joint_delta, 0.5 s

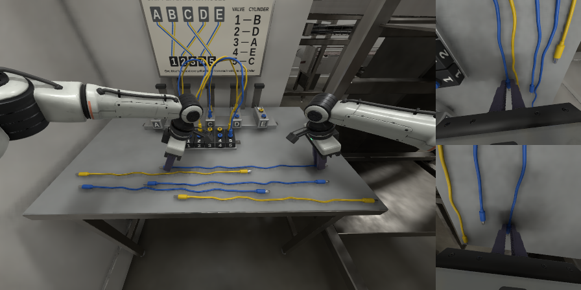R joints 90 48 -97 91 71 -100 -48, 504 -382 16, 0 -42 -91, 100 1 0, 13. L joints 101 18 -113 84 92 -94 -26, 497 185 18, -1 42 -91, -100 -2 0, 13. Torso joints 308. Base. Head 0 43. Camera 153 0 442, 73 0 -68, 0 -100 0

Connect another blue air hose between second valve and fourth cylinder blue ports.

R525523556464576499450495 L529574553530534516497495 B500500500
